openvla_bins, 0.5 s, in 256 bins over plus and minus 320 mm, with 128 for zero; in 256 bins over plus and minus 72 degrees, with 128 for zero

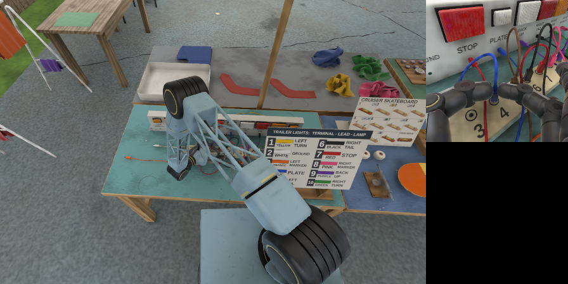R -1 22 1178, 62 -42 66, 75 55 -36, 4, tips 0 -17 158, 30 95 177, 0 10 161, -30 94 176. Base. Head -2 57. Camera 1911, 0 -55 -83

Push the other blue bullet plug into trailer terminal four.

128 128 129 128 128 128 0 128 128 128 128 128 128 128 127 128 128 128 128 128 128 128 128 128
